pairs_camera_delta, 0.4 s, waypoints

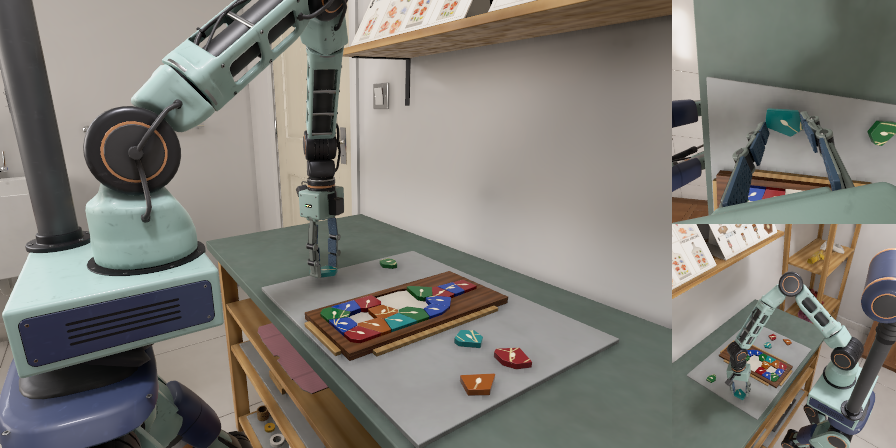R -27 95 998, 3 96 28, 60 -24 77, 56. Base. Camera 419, -3 -96 -27

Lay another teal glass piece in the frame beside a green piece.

position x=+50 y=+0 z=-42 rotation rx=+0.7 ry=+30.8 rz=+9.0 grip=-6 | base forward=+0 left=+0 turn_left=+0.0
